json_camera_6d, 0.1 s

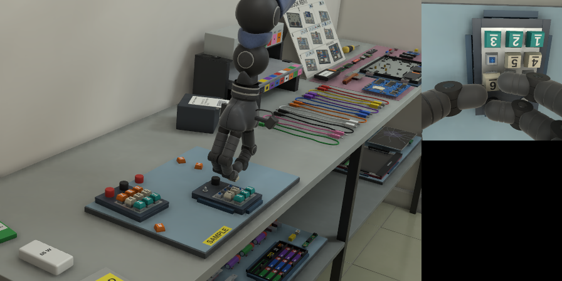R 45 76 1421, -15 95 28, -55 16 -82, 3, tips 0 -16 159, 15 15 161, -15 4 158. Base. Camera 654, 7 -93 -37
{"arm": {"position": [0.045, 0.076, 1.421], "rotation": [0.822, 0.278, -0.497, -0.549, 0.156, -0.821], "gripper": 0.003, "thumb": [0.000, -0.016, 0.159], "index": [0.015, 0.015, 0.161], "middle": [-0.015, 0.004, 0.158]}, "base": [0.000, 0.000, 0.000]}

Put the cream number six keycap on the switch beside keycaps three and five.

{"arm": {"position": [0.059, 0.087, 1.413], "rotation": [0.829, 0.271, -0.489, -0.540, 0.159, -0.827], "gripper": 0.000, "thumb": [0.000, -0.013, 0.157], "index": [0.015, 0.009, 0.159], "middle": [-0.015, 0.004, 0.158]}, "base": [0.000, 0.000, 0.000]}
